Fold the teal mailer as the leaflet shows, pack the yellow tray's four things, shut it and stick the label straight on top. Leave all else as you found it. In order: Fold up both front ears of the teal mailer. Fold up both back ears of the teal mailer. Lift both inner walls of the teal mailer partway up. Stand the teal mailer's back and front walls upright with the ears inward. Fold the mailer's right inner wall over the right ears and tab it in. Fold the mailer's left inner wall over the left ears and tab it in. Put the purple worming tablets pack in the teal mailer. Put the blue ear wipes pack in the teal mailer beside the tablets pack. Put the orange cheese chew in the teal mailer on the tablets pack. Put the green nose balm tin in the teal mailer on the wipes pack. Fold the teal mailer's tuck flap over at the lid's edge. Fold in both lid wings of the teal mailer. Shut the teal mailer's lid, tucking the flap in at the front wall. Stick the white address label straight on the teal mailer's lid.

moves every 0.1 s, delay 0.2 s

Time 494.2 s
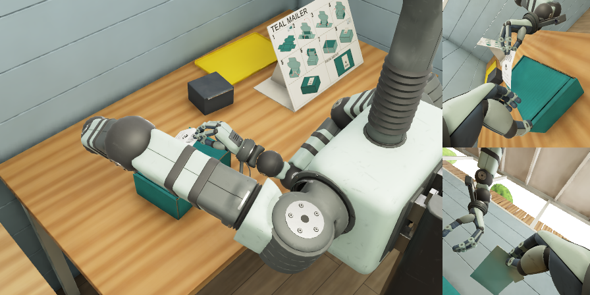C544 R484706468411527536474404510000t513534604i518542605m503543605r489538601e585699478 L448715455500600500440500420036t512485604i518436606m503436605r490435602e465630385

hold
hold
hold
hold
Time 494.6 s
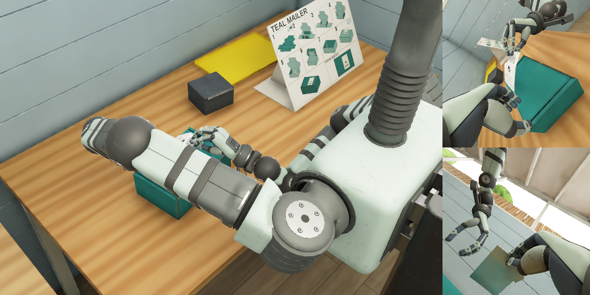C544 R484707467411528536474404510000t513534604i518542605m503543605r489538601e585699477 L449715455500600500440500420036t512485604i518436606m503436605r490435602e465630385

hold
R501500500 L502499499
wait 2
R501499500
hold
R501501500499501501500
R500511503496505503500i499493497e499515482
R499522505493508504500e501525468 L504500501
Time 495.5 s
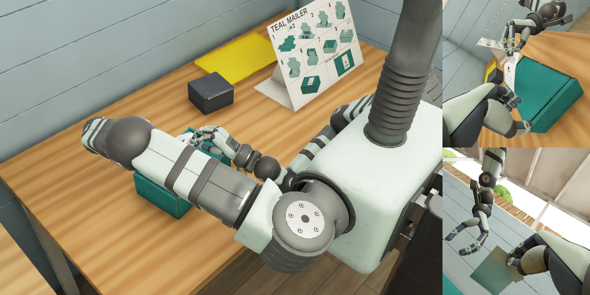C544 R484707468411527536475404511000t513534604i518542605m503543605r489538601e584699477 L449715455500600500440500420036t512485604i518436606m503436605r490435602e465630385

R502527502493506499500e507520474 L518503510
R505526498494502492500e510509490 L534507519
R507522497494499490500 L543511524
R507518497495499491500 L543514525
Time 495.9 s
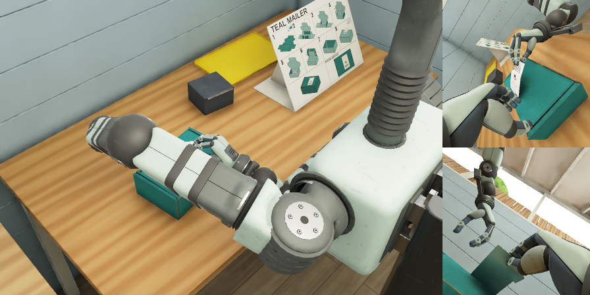C544 R484719468415535539472407523000t513534604i517543605m503543605r489538601e587707468 L458718460500600500440500420036t512485604i518436606m503436605r490435602e467630389

R504510498 L534517521
L523520515
R500500498500500499500 L511518508501500500500
L505515502
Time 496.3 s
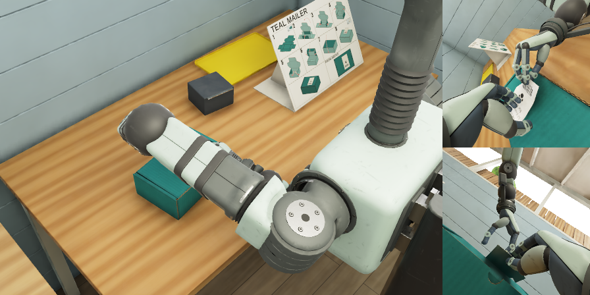C544 R486723468417541537466409525000t513534604i517543606m503543605r489538601e589707468 L470724469500600500440500420036t512485604i518436606m503436605r490435602e472634397

L502510499
Rm500499500r501497499
Li500496500
Li500495501
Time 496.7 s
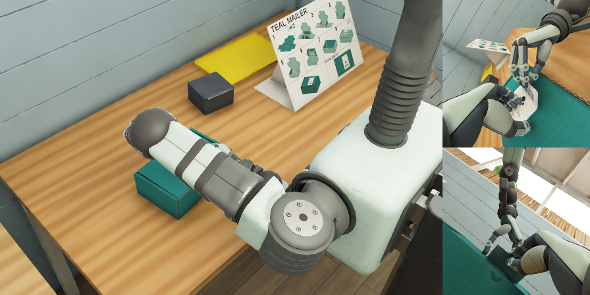C544 R486724468418543537465410525000t513533604i517542605m503542605r489540602e589707468 L471727470500600502440502420034t512485604i518440605m503437605r490435602e472637398

Rt500508497i500495498 Li499494501
Rt500503499i500498499r500499499 L500507497m500498501
R501496499t500499500i500501500m500501500r500501500 Li499493501
R501497499 Li499492501
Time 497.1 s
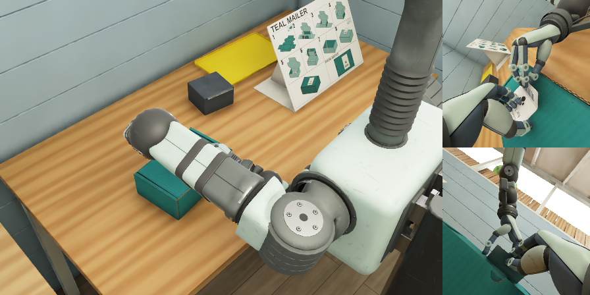C544 R486724468418542537465410525000t513531605i518542605m503542605r489540602e589707468 L471727470500600502440502420034t512485604i518439605m503437605r490435602e472637398

Ri500502500m500502500r500502500 Lt500501501
Rt501501499i500502500m500502500 Li500493501
R500498500t501499499i500504500m500504500r500504500
R500497500501498500500t501495499i500508500m500508500r500507500 Lm500498501
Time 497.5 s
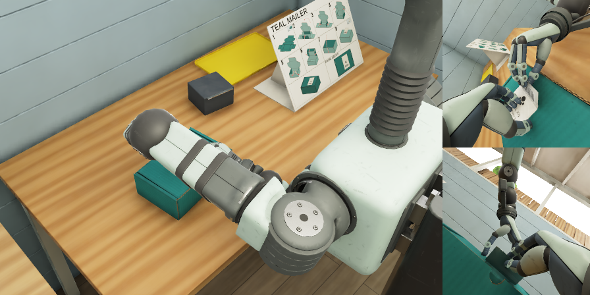C544 R486723468417542537466410525003t512529605i517544605m503544605r489542602e589707468 L471727470500600502440501420035t513484605i517436605m503437605r490435602e472637398

R499495500503496498500t501492499i500511500m500511500r500513500 Lt500502500
R498494500506492496500t501492499i500510500m500509500r501510500
R498495500508488494500t501494499r501509500
R499496499510486492500 Lt500502500i501497500
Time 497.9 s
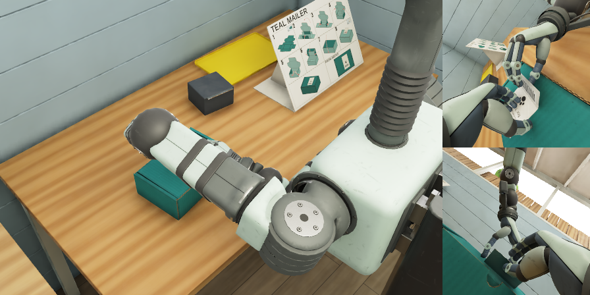C544 R485722468416543534462410519021t512520604i517554605m503554605r489552602e590704472 L471727470500600501440501420036t513484605i517435605m504437605r490435602e472637398

R500496498511485491500 Li501497501m500497502
R500497497512484491500t502502499 Li501498501
R501497497511484492500t501504499
R502497496510485492500t502506500e507477519 Lt500502500
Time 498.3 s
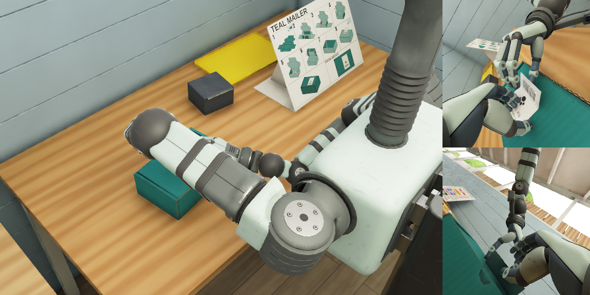C544 R484721467416549523449414495029t512515604i517556605m503556605r490557602e593694484 L471727470500600502440501420036t513485604i518435606m504437605r490435602e472637398

R503497496510486492500t501507500 Li500498500
R508494494507490495500t502508500 Lm499496501
R513490492504494497500t501509499 Lm499495501
R516487491t501509499 Li500499500
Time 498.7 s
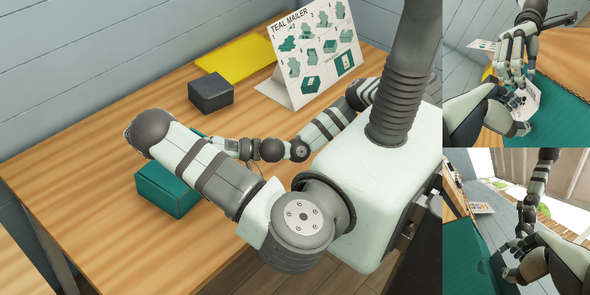C544 R485721466418555515443422473029t512515605i517556605m503556605r490557602e595685491 L472727470501600502440502420037t514486604i518435606m504437605r490435602e472636398

R515491494t500503500 Lt499501501m499496502
R508495497 Li500501500
Li500502500m499496502
Rt499500500 Lt499501500
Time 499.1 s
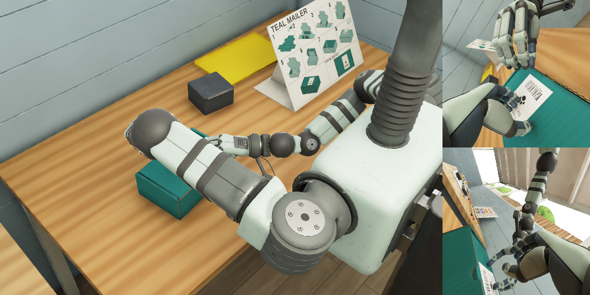C544 R491717463418556514443423471021t513523604i517556605m503556605r490557602e600682493 L472727470500600502440501420038t513485605i518434606m503437605r490435602e472637398

Lt498500500i500502500
hold
Li500502499
R498500500 Li500503499
R498501500 Lt498500499
Li500500501
Li500499500
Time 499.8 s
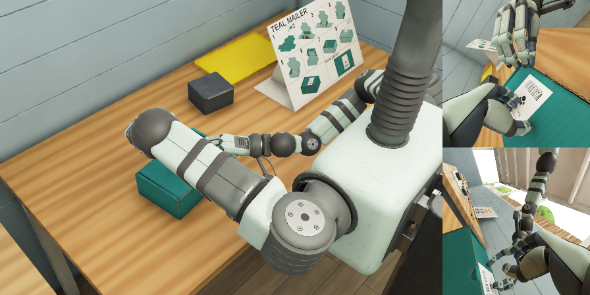C544 R491717463418556514443423471021t513523604i517556605m503556605r490557602e599682493 L472727470500600502440501420036t513485605i518437605m503436605r490435602e472637398

Li500499500
hold
R506499507 L498501497498500500500
R516496521 L498491497t500499500m499495502
R525494532 L507487496
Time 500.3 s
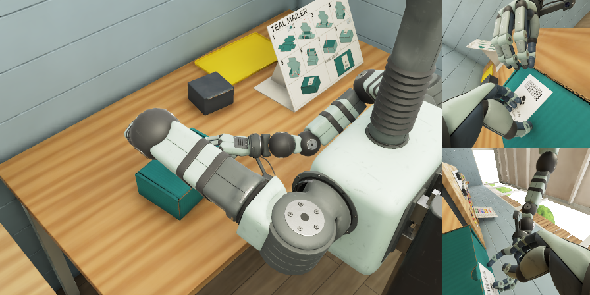C544 R492717464418556514443423471021t513523604i517556605m503556605r490557602e601682494 L471727470500600501440501420037t511486604i518436605m503435605r490435602e472636398

R529492534e532480507 L523490494t501500500m500501499
R529492533e531482504 L535497491500501500500m501504498
R528493533 L538499491
R527493534 L529504493500501500500
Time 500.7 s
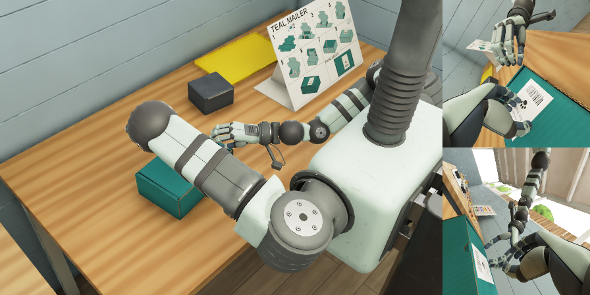C544 R503714479418556514443423472021t513523604i517556605m503556605r490557602e613674497 L479724468500600500440500420037t512485604i518436605m503434606r490435602e473629398

R527494534 L513511496m500501500
R520496527 L503513498
R509498512 L500509499
L499498498
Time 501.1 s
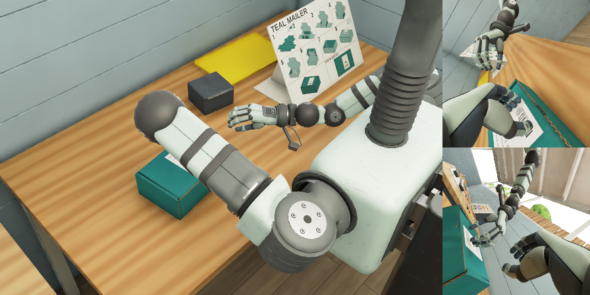C544 R514712493418556514443423471021t513523604i517556605m503556605r490557602e623666497 L487727467500600500439500421036t512485604i518436605m503437605r490435602e475629399

L498488497t500499501
L491485505
L478491517
L469499525
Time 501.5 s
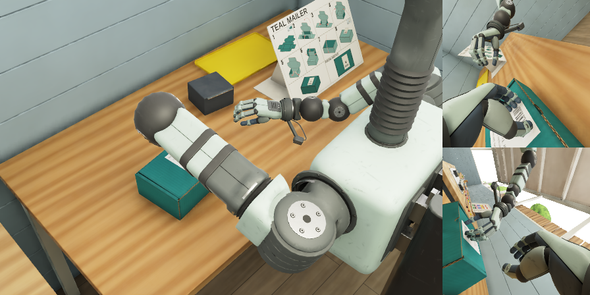C544 R514712494418556514443423472021t513523604i517556605m503556605r490557602e624666497 L486724467500600500439500421036t512485604i518437605m503437605r490435602e475627399

L465501527
L472505520
L487511508
L497512500
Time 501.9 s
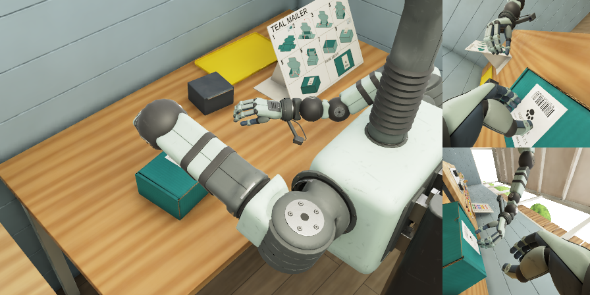C544 R514712494418556514443423472021t513523604i517556605m503556605r490557602e624666497 L472725478501600500439500421036t512485605i518437605m503437605r490435602e476640403

L501507498
L501501498
L500492498t500500499
L496480492
